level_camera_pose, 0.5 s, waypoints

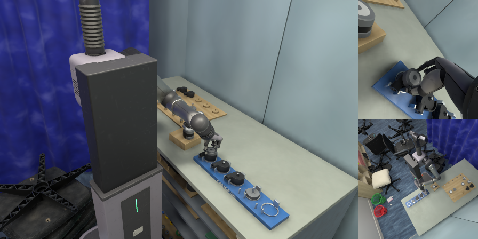R 169 694 929, -1 100 1, 83 0 56, 30, tips 12 10 105, 13 68 105, 5 37 53, -8 36 47. Base. Camera 763, 2 51 86, 100 -4 0
R542673482499600501583500556030t500500500i500500500m500500500r500500500 B500500500

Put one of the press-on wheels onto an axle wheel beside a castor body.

R542663488500600500582500557040t500492500i500508500m500500503r500499503
